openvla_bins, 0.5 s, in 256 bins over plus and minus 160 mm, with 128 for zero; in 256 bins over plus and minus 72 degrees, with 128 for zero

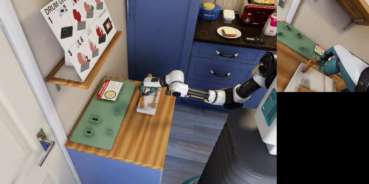R 29 8 1238, -38 59 71, -89 -44 -11, 7, tips 15 33 124, 24 55 126, 6 55 125, -10 43 56, -22 42 51. Base. Camera 979, 0 -72 -70

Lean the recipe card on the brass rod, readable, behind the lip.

128 128 128 128 128 128 152 129 109 128 128 150 128 128 150 128 128 126 133 128 127 132 128 128 128
